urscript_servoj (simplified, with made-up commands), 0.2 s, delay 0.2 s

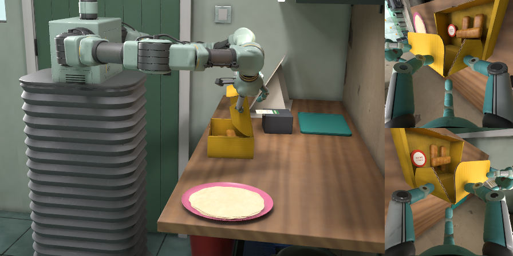R joints 94 36 -97 70 -64 78 112, 596 -108 203, -4 73 -68, 38 64 67, 67, tips 0 -41 147, 36 22 147, -35 20 147. L joints 71 36 -55 84 -104 91 135, 581 90 203, 7 -73 -68, -47 58 -67, 66, tips 0 41 146, 36 -21 147, -35 -20 147. Torso joints 358. Base. Camera 639 -1704 558, -13 95 -28, 99 14 2
right: servoj([1.6357, 0.6331, -1.6869, 1.2197, -1.1103, 1.3568, 1.9478])
right: rq_move(135)
right: set_thumb([0.000, -0.041, 0.147])
right: set_index([0.036, 0.022, 0.147])
right: set_middle([-0.035, 0.020, 0.147])
left: servoj([1.2369, 0.6209, -0.9549, 1.4644, -1.8156, 1.5808, 2.3565])
left: rq_move(136)
left: set_thumb([0.000, 0.041, 0.146])
left: set_index([0.036, -0.021, 0.147])
left: set_middle([-0.035, -0.020, 0.147])
set_torso([0.358])
set_base([0.000, 0.000, 0.0000])

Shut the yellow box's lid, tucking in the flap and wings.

right: servoj([1.4941, 0.7555, -1.6071, 1.4920, -1.1145, 1.0950, 1.8070])
right: rq_move(137)
right: set_index([0.035, 0.020, 0.147])
left: servoj([1.0431, 0.6798, -0.8927, 1.6977, -1.8276, 1.3653, 2.2229])
left: rq_move(137)
left: set_thumb([0.000, 0.041, 0.147])
left: set_index([0.036, -0.020, 0.146])
left: set_middle([-0.035, -0.020, 0.146])
